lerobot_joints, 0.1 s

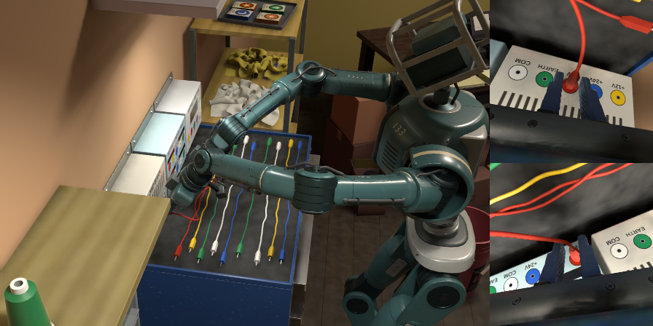R joints 96 -2 -108 56 77 -52 72, 660 71 65, 57 18 -80, 0 98 21, 20. L joints 107 32 -119 75 -95 47 -130, 680 211 90, 58 -4 -82, 0 100 -5, 23. Torso joints 441. Base. Camera 318 1377 1082, 11 -81 -57, -99 -15 3
{"right_j1.pos": 96.5, "right_j2.pos": -2.1, "right_j3.pos": -108.0, "right_j4.pos": 56.3, "right_j5.pos": 77.1, "right_j6.pos": -52.0, "right_j7.pos": 72.3, "right_grip.pos": 18, "left_j1.pos": 107.4, "left_j2.pos": 32.0, "left_j3.pos": -119.2, "left_j4.pos": 74.8, "left_j5.pos": -94.8, "left_j6.pos": 47.2, "left_j7.pos": -130.2, "left_grip.pos": 21, "t1.pos": 441.5, "forward.pos": 0.0, "left.pos": 0.0, "turn_left.pos": 0.0}

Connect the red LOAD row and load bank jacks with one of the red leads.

{"right_j1.pos": 96.1, "right_j2.pos": -3.0, "right_j3.pos": -107.3, "right_j4.pos": 53.6, "right_j5.pos": 77.9, "right_j6.pos": -52.0, "right_j7.pos": 70.1, "right_grip.pos": 19, "left_j1.pos": 107.3, "left_j2.pos": 31.9, "left_j3.pos": -119.2, "left_j4.pos": 74.6, "left_j5.pos": -94.8, "left_j6.pos": 47.2, "left_j7.pos": -130.3, "left_grip.pos": 21, "t1.pos": 441.4, "forward.pos": 0.0, "left.pos": 0.0, "turn_left.pos": 0.0}
